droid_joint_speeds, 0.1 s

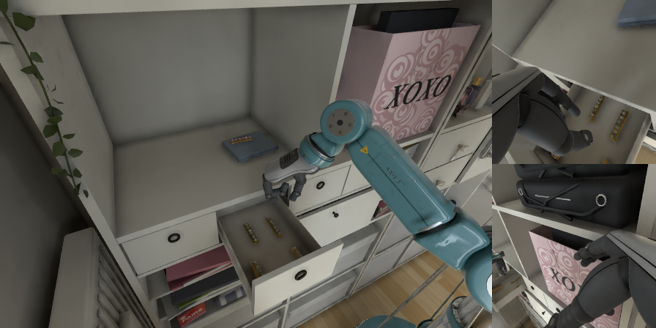R joints 56 47 -24 137 -91 76 -108, 314 -77 1540, -25 69 -68, 93 37 3, 96, tips 15 -12 123, 21 106 124, 4 106 125. L joints -1 23 27 114 6 -96 43, 347 505 1205, 3 -15 -99, -46 -88 12, 13, tips 15 -27 124, 15 -67 125, 6 -44 74. Torso joints 659. Camera 36 742 1580, 73 -34 -60, -43 -90 0

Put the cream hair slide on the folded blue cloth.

[0.00, 0.00, 0.00, 0.00, 0.00, 0.00, 0.00, 0.00, 0.000, 0.000, 0.000, 0.000, 0.000, 0.000, 0.000, 0.000, 0.000, -0.19, -0.32, -0.22, -0.14, -0.88, -0.19, 0.66, 0.86, 0.000, 0.000, 0.000, 0.000, 0.000, 0.000, 0.000, 0.000, 0.000, 0.000]
